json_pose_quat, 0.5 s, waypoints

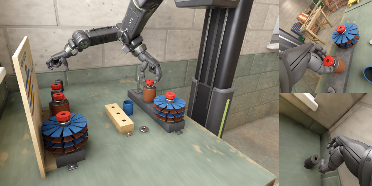R 620 -339 102, 17 -7 -98, 91 -38 18, 26, tips 13 13 90, 13 66 91, 5 36 63, -9 33 56, -18 33 50. L 290 9 126, 1 0 -100, 78 -62 0, 33, tips 13 -16 104, 20 -62 106, 5 -61 106, -9 -36 47, -18 -35 43. Base. Camera 658 595 358, -44 -81 -39, -89 46 4
{"right": {"position": [0.620, -0.339, 0.102], "rotation": [0.077, 0.828, 0.553, 0.050], "gripper": 0.026, "thumb": [0.013, 0.013, 0.090], "index": [0.013, 0.066, 0.091], "middle": [0.005, 0.036, 0.063], "ring": [-0.009, 0.033, 0.056], "little": [-0.018, 0.033, 0.050]}, "left": {"position": [0.290, 0.009, 0.126], "rotation": [0.001, -0.900, -0.435, -0.003], "gripper": 0.033, "thumb": [0.013, -0.016, 0.104], "index": [0.020, -0.062, 0.106], "middle": [0.005, -0.061, 0.106], "ring": [-0.009, -0.036, 0.047], "little": [-0.018, -0.035, 0.043]}, "base": [0.000, 0.000, 0.000]}

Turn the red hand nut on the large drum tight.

{"left": {"position": [0.291, 0.009, 0.125], "rotation": [0.001, -0.513, -0.858, -0.003], "gripper": 0.037, "thumb": [0.013, -0.014, 0.104], "index": [0.020, -0.064, 0.106], "middle": [0.005, -0.064, 0.105], "ring": [-0.009, -0.035, 0.053], "little": [-0.017, -0.033, 0.048]}}
